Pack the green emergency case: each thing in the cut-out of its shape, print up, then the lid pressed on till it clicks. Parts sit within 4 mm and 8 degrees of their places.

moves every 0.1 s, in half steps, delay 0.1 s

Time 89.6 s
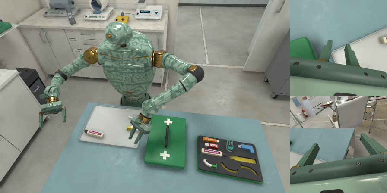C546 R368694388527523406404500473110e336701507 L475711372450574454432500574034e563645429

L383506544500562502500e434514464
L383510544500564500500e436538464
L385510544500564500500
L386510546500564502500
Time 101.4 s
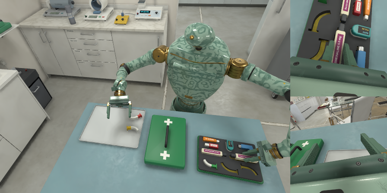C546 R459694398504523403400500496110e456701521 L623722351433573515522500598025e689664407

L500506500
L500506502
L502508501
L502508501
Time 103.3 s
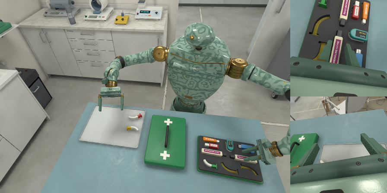C546 R447682403503550413400500496110e448681518 L621717352433573514520500598034e691663408

R475474516520500499500 L396464556500488498500
R486486510513500501500 L389470559500488498500
R493492506 L389472561500488500500e479482480
L387472560500488500500e466474471
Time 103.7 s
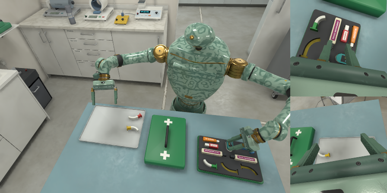C546 R441676407503564423400500496110e447675512 L600708363434575509513500599034e690661407

L387474560500488500500
L387480562500488498500
L387486562500488498500
L385490562500486500500
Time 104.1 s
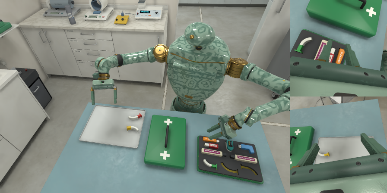C546 R440675407503564423400500496110e447675512 L577704376434575503504500600034e681656400

L385494560500486500500e402470453
L387500560500488498500e387470457
L387504560500488498500e376478464
L387508562500488500500e370486473
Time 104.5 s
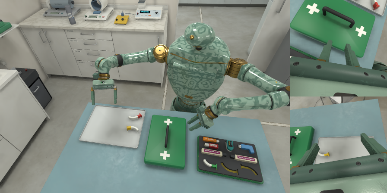C546 R440675407503564423400500496110e447675512 L553703388436576497495500600034e660650390

L387512562500488500500
L387516560500486498500
L387520560500486498500
L387524560500488498500
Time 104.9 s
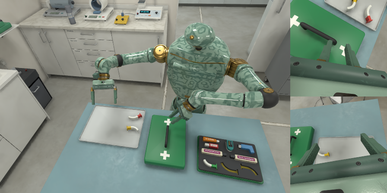C546 R440675407503564423400500496110e447675512 L529705401437577491486500599034e632648386

L387526560500488498500e360512533
L389528559500486500500e369514544
L393528559500486500500
L398528555500488498500
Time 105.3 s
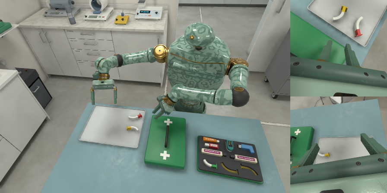C546 R440675407503564423400500496110e447675512 L506710414439578486477500597034e604651393

L411524548500490498500
L435518536498492500500
L458512522
L478506511500498500500
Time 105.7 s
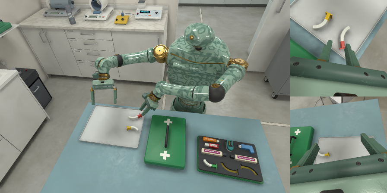C546 R440675407503564423400500496110e447675512 L487715424441579482470500595034e584656405

L489504505500498500500
L494500501
hold
hold
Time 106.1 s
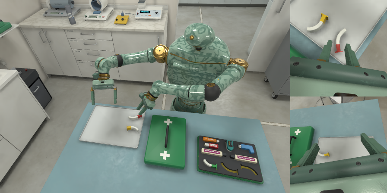C546 R440675407503564423400500496110e447675512 L484716426442579481469500595034e580657408

hold
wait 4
L489506496
L473516492
R500498502 L467530489500502500500
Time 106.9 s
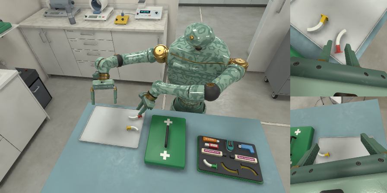C546 R440675407503564423400500496110e447675512 L483717425442579481469500595034e580657408

L467540491
L480540494
L494532499
L500520500
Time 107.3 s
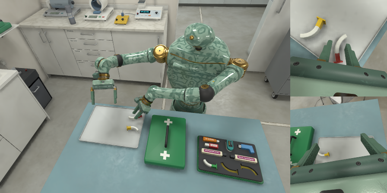C546 R440675407503564423400500496110e447675512 L477724424442579481469500595034e576664412

L500512502
hold
hold
hold
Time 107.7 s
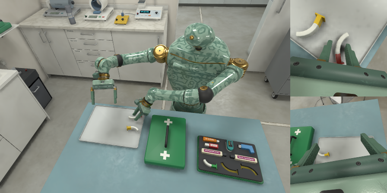C546 R440675407503564423400500496110e447675512 L476728424441579481469500595034e576666413

L502498500500500500466
hold
hold
hold
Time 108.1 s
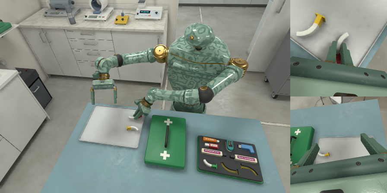C546 R440675407503564423400500496110e447675512 L477728424441579481469500595012e576666413

L500488500
L500468500
L500440502
L500410502
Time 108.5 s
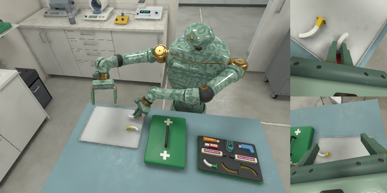C546 R440675407503564423400500496110e447675512 L476723423441579481469500595012e576665412

L518400490500504500500
L548408468500508500500
L578436446500514500500
L597466432500520500500
